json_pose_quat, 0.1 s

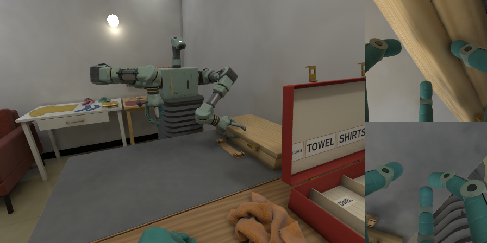R 423 -263 189, 0 0 -100, -100 0 0, 26, tips 0 -39 147, 11 6 147, -11 6 147. L 531 184 101, 17 88 -45, 0 -45 -89, 65, tips 0 41 146, 36 -20 147, -35 -20 147. Base. Camera 1248 -411 484, -88 32 -34, 35 94 -3
{"right": {"position": [0.423, -0.263, 0.189], "rotation": [0.000, -0.708, 0.706, 0.001], "gripper": 0.026, "thumb": [0.000, -0.039, 0.147], "index": [0.011, 0.006, 0.147], "middle": [-0.011, 0.006, 0.147]}, "left": {"position": [0.531, 0.184, 0.101], "rotation": [0.521, -0.850, 0.044, -0.071], "gripper": 0.065, "thumb": [0.000, 0.041, 0.146], "index": [0.036, -0.020, 0.147], "middle": [-0.035, -0.020, 0.147]}, "base": [0.000, 0.000, 0.000]}

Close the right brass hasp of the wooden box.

{"right": {"position": [0.424, -0.264, 0.189], "rotation": [0.000, -0.708, 0.706, 0.000], "index": [0.010, 0.005, 0.147], "middle": [-0.010, 0.006, 0.147]}, "left": {"position": [0.531, 0.176, 0.099], "rotation": [0.521, -0.850, 0.044, -0.072], "thumb": [0.000, 0.040, 0.146], "index": [0.035, -0.019, 0.146]}}
